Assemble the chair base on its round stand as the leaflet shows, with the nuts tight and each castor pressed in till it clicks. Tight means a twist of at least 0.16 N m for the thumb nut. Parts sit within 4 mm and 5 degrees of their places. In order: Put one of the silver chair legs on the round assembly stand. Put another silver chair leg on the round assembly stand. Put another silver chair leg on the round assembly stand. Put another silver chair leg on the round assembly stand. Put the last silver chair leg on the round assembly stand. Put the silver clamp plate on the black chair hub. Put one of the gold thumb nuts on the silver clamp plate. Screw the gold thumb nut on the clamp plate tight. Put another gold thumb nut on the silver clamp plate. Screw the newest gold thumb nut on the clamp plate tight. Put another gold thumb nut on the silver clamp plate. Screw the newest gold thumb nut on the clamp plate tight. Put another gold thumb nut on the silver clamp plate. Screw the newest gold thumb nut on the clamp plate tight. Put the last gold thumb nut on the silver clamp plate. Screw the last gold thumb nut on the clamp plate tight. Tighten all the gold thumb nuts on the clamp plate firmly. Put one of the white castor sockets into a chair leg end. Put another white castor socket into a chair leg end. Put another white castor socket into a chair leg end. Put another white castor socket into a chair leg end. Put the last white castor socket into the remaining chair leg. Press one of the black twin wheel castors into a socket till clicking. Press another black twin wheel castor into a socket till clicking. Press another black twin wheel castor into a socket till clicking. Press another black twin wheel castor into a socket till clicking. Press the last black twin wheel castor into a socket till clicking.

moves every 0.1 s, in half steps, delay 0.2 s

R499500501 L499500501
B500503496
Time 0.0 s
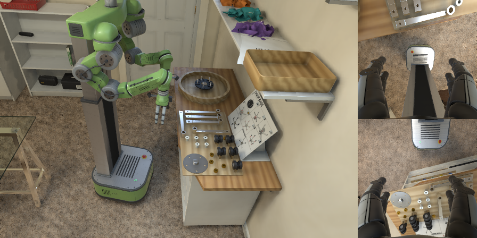C540 R491734535500600500518500598126t518426647i518574647m482574647r482426647e420699540 L492734591500600500482500402126t518574647i518426647m482426647r482574647e438697640

B501510486
R499498501 B502519472
B502529458
B503537447
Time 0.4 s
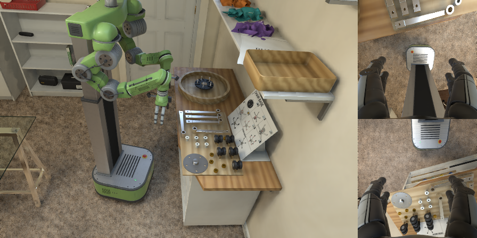C540 R490734535500600500523500597126t518426647i518574647m482574647r482426647e419699544 L493734590500600500477500403126t518574647i518426647m482426647r482574647e441697643

B505543438
B506548432
L501500499 B506550427
B506550427
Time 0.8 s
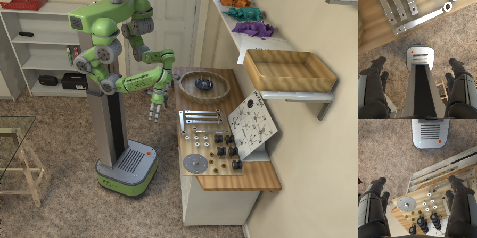C540 R483734541500600500542500591126t518426647i518574647m482574647r482426647e416699561 L498734595500600500458500409126t518574647i518426647m482426647r482574647e456697654

B506549429
B505546434
B504540441
B503533451
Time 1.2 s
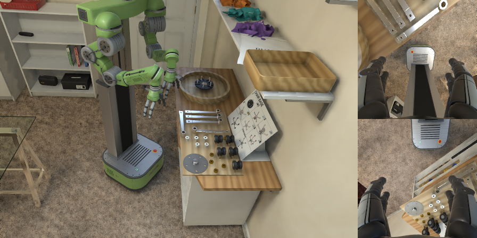C540 R479734547500600500559500581126t518426647i518574647m482574647r482426647e416699581 L503734597500600500441500419126t518574647i518426647m482426647r482574647e476697663

B503525463
B502516477
B500507491
hold
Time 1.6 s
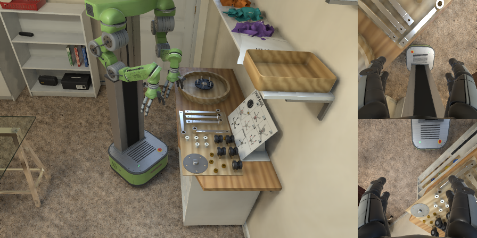C540 R477734551500600500568500574126t518426647i518574647m482574647r482426647e418699592 L507734597500600500432500426126t518574647i518426647m482426647r482574647e487697666

hold
hold
hold
hold
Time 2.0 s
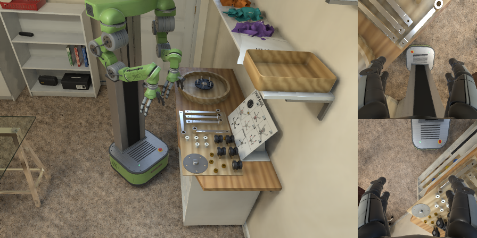C540 R476734550500600500568500573126t518426647i518574647m482574647r482426647e418699592 L506734596500600500432500427126t518574647i518426647m482426647r482574647e487697667

hold
hold
hold
hold
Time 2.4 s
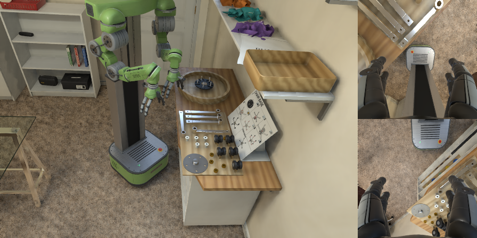C540 R477734550500600500568500573126t518426647i518574647m482574647r482426647e418699592 L507734597500600500432500427126t518574647i518426647m482426647r482574647e487697667

R499500496 L506504497500482500500t500494500i500506500m500506500r500494500
R501502490500502500500e503498497 L515510493500462500500t500489500i500511500m500511500r500489500e504524484
R504506482500506500500 L527518487500438500500t500488500i500512500m500512500r500488500
R507508470500508500500 L535522484500420500500t500491500i500511500m500511500r500489500
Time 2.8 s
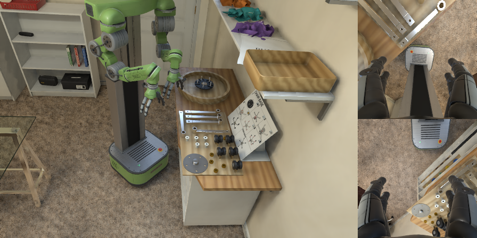C540 R477734549500600500568500573126t518426647i518574647m482574647r482426647e419699592 L508735596500600500443500418120t518568647i518432647m482432647r482568647e487699665

R508510460500512500500e513502490 L537524483500412500500t500494500i500511500m500511500r500489500e510516476
R505514452500514500500 L537526483500410500500t500495500i500511500m500511500r500489500e508506480
R501516442500516500500e514502486 L537526483499410499500t500495500i500511500m500511500r500489500e510506479
R496516432497518500500 L537526483500408497500t500493500i500511500m500511500r500489500e510506479
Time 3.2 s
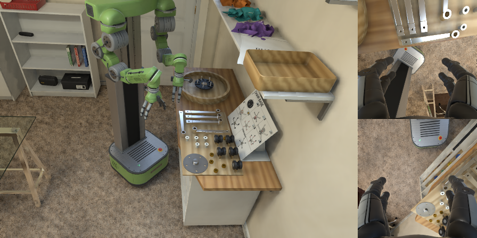C540 R478737541500600501574500567126t518426647i518574647m482574647r482426647e423699588 L516741592499600500504500400096t518558647i518446647m482446647r482554647e489703660

R491516427497520500500e515502481 L537524483500408497500t500492500i500511500m500511500r500489500e512506479
R484518422499522499500 L537524483499408499500t500492500i500511500m500511500r500489500
R475516417499524499500 L538524484499408499500t500492500i500512500m500512500r500488500
R465516416497526500500 L539526485499408499500t500491500i500512500m500512500r500488500
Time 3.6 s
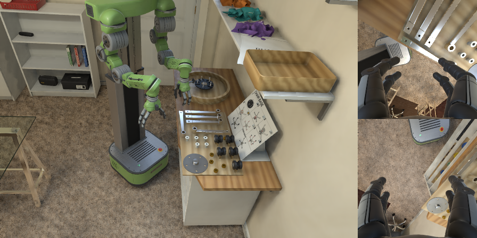C540 R476741525500600501583500555126t518426647i518574647m482574647r482426647e429699581 L524746588500600501567501426074t518549647i518459647m482459647r482541647e492705654

R452516420497526500500 L539526488499410499500t500491500i500512500m500512500r500488500
R441514423497526500500 L539524491499410499500t500490500i500511500m500511500r500489500
R431510430497528500500 L542524494500408500500t500488500i500506500m500506500r500494500
R423508439499528501500 L544524495500408500500t500488500i500504500m500504500r500496500
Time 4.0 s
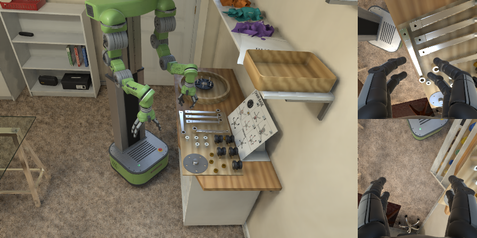C540 R467745507500600501593500538126t518426647i518574647m482574647r482426647e431701572 L534752585500600500599500486050t518538647i518472647m482472647r482528647e496712649

R417504450499528501500e494500483 L545524497499408499500t500496499i500507498m500507498r500493498e521516481
R415502461499528501500 L547524495499410499500t500484495i500526491m500526491r500474491
R412500473497528500500 L545526497499412499500t500496500i500499500m500499500r500501500
R412500481499526501500 L544526498500412497500t500489498i500510497m500510497r500490497
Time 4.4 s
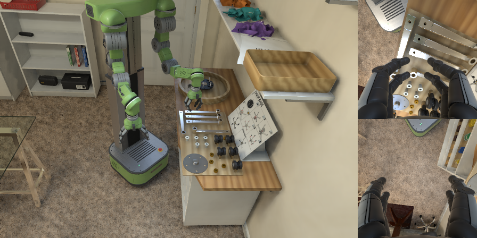C540 R450746495500600501598500517126t518426647i518574647m482574647r482426647e428701566 L544758583499600500585500552027t518526646i518483645m482483645r482517645e501716644

R416498488499524501500 L542526500500416500500t500504502i500487504m500487504r500513504
R421498492499522501500 L541526498500420500500t500503501m500491502
R426500495500522503500e483512495 L540530497499424499500e511504491
R432500498501520501500 L534536497499430499500i500495501r500505501
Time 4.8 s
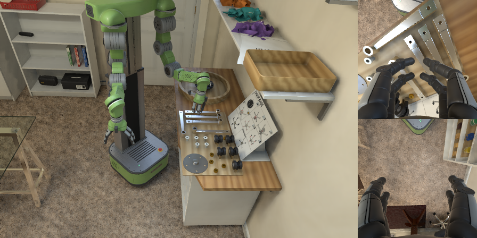C540 R429747491500600500600500497126t518426647i518574647m482574647r482426647e423701566 L554765582499600500530500595027t518523646i518480646m482479646r482520646e506720640

R441498501500516500500 L525540500499450499500
R451498502499514501500 L514540500499470499500
R459498505499512501500 L506526503499486499500
R468496505500510500500 L501508504
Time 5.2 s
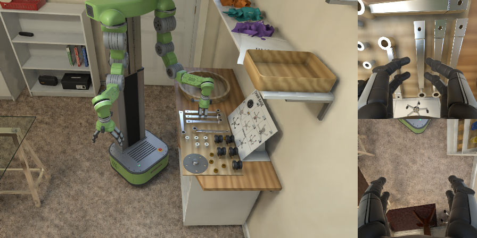C540 R418747490500600500599500485126t518426647i518574647m482574647r482426647e420703565 L559773581499600500499500600031t518524646i518477647m482477646r482523647e509721639

R479498504501506501500
R486498503 L500500503500500500500
R494498503499502501500
hold
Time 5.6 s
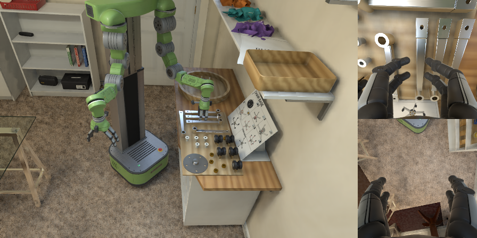C540 R413747491500600501598500481126t518426647i518574647m482574647r482426647e419703565 L559774582500600500497500600031t518524646i518477647m482476646r482523647e509721639

R500500503500500500500
R500498503
L497498503
hold
hold
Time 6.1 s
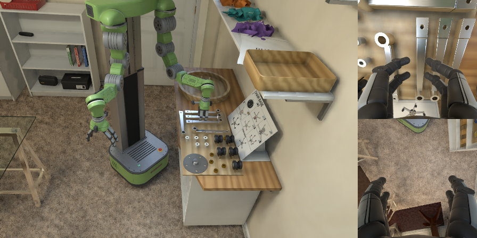C540 R413747491500600500598500480126t518426647i518574647m482574647r482426647e419703565 L560774582500600500497500600031t518524646i518477647m482476646r482523647e509721639

R500496506
hold
hold
hold
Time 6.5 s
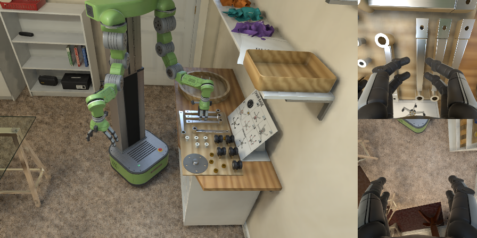C540 R413746491500600500598500480126t518426647i518574647m482574647r482426647e419703565 L559774582500600500497500600031t518524646i518477647m482476646r482523647e509721639

L500518508
L503536514500498500500
L503546511
L500546506
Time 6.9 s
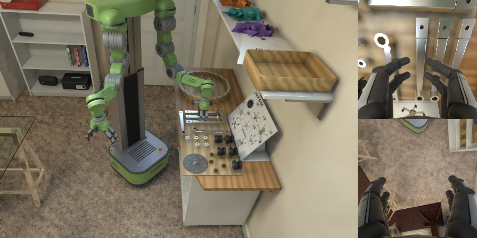C540 R413746491500600500598500480126t518426647i518574647m482574647r482426647e419703565 L559777583500600500497500600031t518524646i518477647m482476646r482523647e508722640

L499538504
L500526503
L499514501499500499500
hold
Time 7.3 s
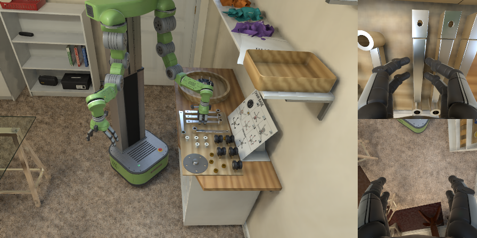C540 R413746491500600500598500480126t518426647i518574647m482574647r482426647e419703565 L560786583500600500496500600031t518524646i518477647m482476646r482523647e508723641

hold
hold
hold
hold
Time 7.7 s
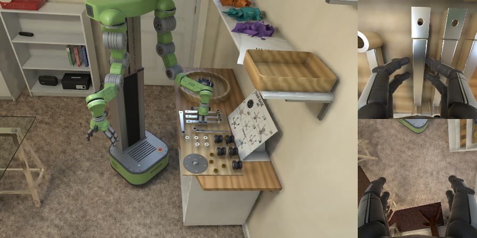C540 R413746491500600500598500480126t518426647i518574647m482574647r482426647e419703565 L560787583500600500496500600031t518524646i518477647m482476646r482523647e508724641

L501498504
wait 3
Lt500495500i500505500m500504500r500495500
hold
Li500505500m500504500r500495500
Lt500501500i500505500m500504500r500495500
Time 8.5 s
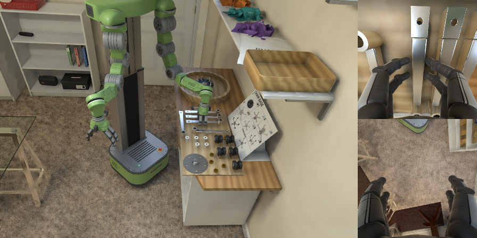C540 R413746491500600500598500480126t518426647i518574647m482574647r482426647e419703565 L560787584500600500496500600027t518522647i518478647m482478646r482522647e508724641

Li500501500m500504500r500499500
Lm500504501
Lt500491497i500512495m500510496r500487495
Lt500475489i500534482m500532483r500465482
Lt500463479i500549465m500547465r500449464
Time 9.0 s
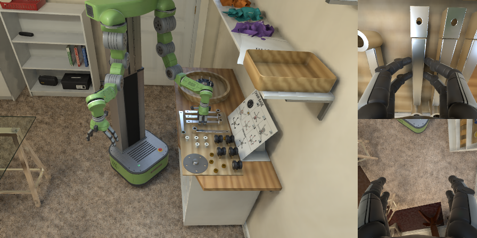C540 R413746491500600500598500480126t518426647i518574647m482574647r482426647e419703565 L560787584500600500496500600023t518521646i518482647m482483647r482520647e508724641

Lt500461475i500552458m500550459r500447457
Lr500448458
Lr500448459
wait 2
L499484501
L499464501
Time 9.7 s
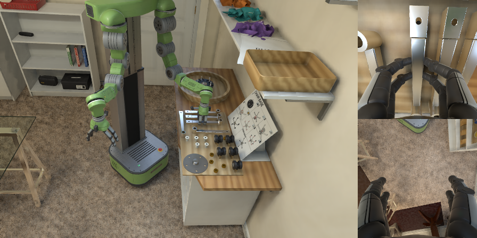C540 R413746491500600500598500480126t518426647i518574647m482574647r482426647e419703565 L560788584500600500496500600019t518517645i518483646m482484646r482517646e508724641

L504444513500502500500
L512424531500506500500
L522428558500510500500
L535448587500514500500
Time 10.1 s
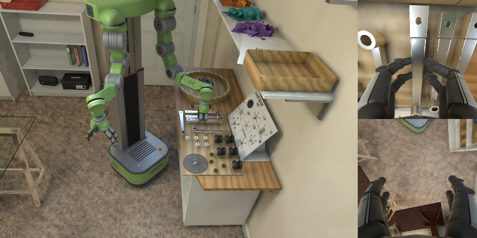C540 R413746491500600500598500480126t518426647i518574647m482574647r482426647e419703565 L560779585500600500497500600019t518517645i518483646m482484646r482517646e508722642

L542466606500518500500
R500498503 L542472611503520500500
L541474613503520500500
L539474611501520499500
